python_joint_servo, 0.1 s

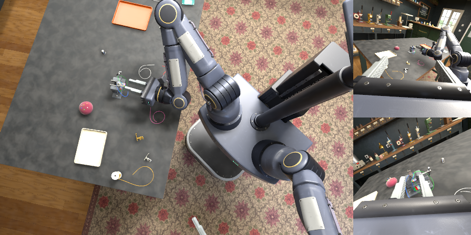R joints -85 -46 -114 152 10 -109 147, 294 -488 87, 47 -87 -10, -85 -42 -32, 30. L joints 5 41 9 75 58 89 74, 509 22 235, -24 -97 -7, -96 23 13, 110. Torso joints 446. Camera 374 -132 960, -14 -14 -98, -72 69 1
right.servo_j([-1.491, -0.799, -1.987, 2.653, 0.176, -1.910, 2.560])
right.gripper.move(0.030)
left.servo_j([0.092, 0.722, 0.162, 1.315, 1.006, 1.546, 1.297])
left.gripper.move(0.110)
torso.move(0.446)

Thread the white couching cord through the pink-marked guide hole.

right.servo_j([-1.326, -0.658, -1.769, 2.661, 0.364, -1.687, 2.571])
right.gripper.move(0.010)
left.servo_j([0.092, 0.721, 0.162, 1.317, 1.006, 1.546, 1.297])
